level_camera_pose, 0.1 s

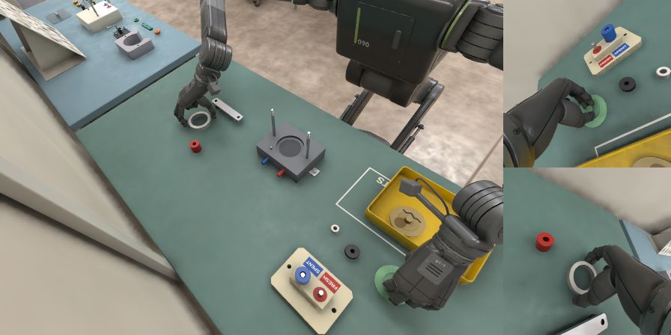R -247 587 593, 0 100 0, -99 0 -16, 81, tips 15 -1 124, 24 94 125, 7 95 125, -10 40 66, -21 39 60. L 215 585 92, 0 100 0, 72 0 69, 10, tips 15 -34 125, 24 -58 126, 6 -59 126, -10 -40 66, -22 -39 59. Base. Camera 606, -11 83 55, 99 13 0
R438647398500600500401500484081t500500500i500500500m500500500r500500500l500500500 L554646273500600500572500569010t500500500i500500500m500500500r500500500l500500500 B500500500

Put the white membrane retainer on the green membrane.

Rm500499500 L554646273500600500572500569000t501493497i499503498m500502498l500500499
